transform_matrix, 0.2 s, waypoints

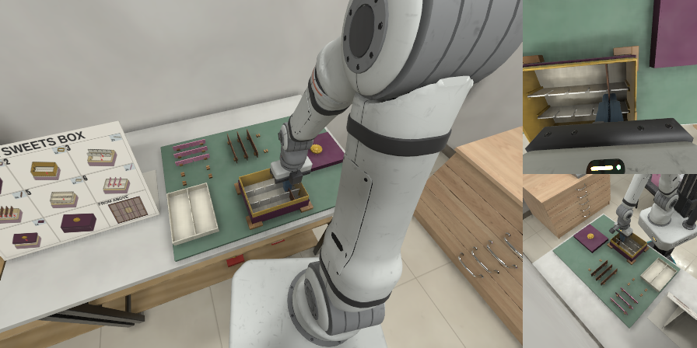R 390 50 47, 0 0 -100, 31 -95 0, 1. Camera -3 148 651, 59 -2 -80, -3 -100 0
matrix: 0.951 0.308 -0.001 0.390 0.308 -0.951 0.005 0.050 0.001 -0.005 -1.000 0.047; gripper: 0.001

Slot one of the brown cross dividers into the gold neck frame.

matrix: 0.951 0.308 0.000 0.390 0.308 -0.951 0.005 0.049 0.002 -0.005 -1.000 0.042; gripper: 0.000
